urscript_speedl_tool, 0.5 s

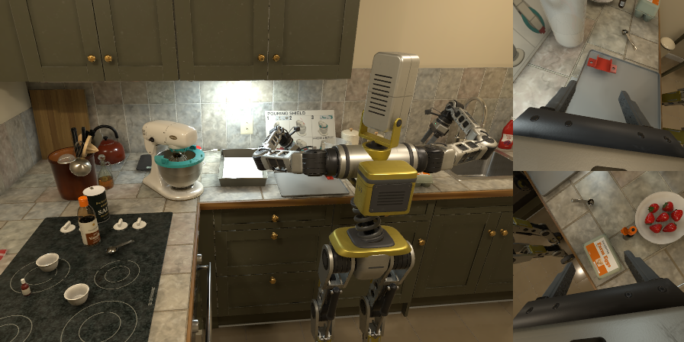R 842 622 1687, -43 90 11, 24 0 97, 90. L 258 730 1755, 72 68 15, 22 -1 -98, 78. Base. Camera 842, 0 42 91, 100 -1 0

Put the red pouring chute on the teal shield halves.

speedl(in_tool([0.000, 0.000, 0.000, 0.00, 0.00, 0.00]), a=5) # right
rq_move(46) # right
speedl(in_tool([0.010, 0.014, 0.097, -0.07, 0.09, 0.08]), a=5) # left
rq_move(74) # left
set_base([0.000, 0.000, 0.000])
